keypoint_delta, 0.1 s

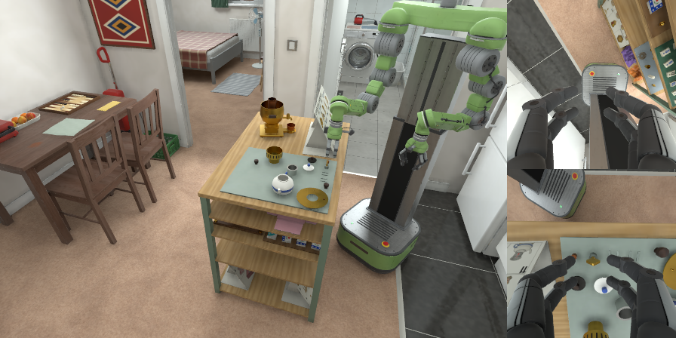R 389 820 1288, 0 100 0, -28 0 -96, 46, tips 18 -31 146, 18 31 146, -18 31 146, -18 -31 146. L 772 860 1216, 0 100 0, -64 0 77, 40, tips 18 28 146, 18 -28 146, -18 -28 146, -18 28 146. Base. Camera 1794, -1 58 81, 100 2 0

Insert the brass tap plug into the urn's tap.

R504520497501499503498499495t500500500i500500500m500500500r500500500 L500500501503500496497500503t500500500i500500500m500500500r500500500 B500500500
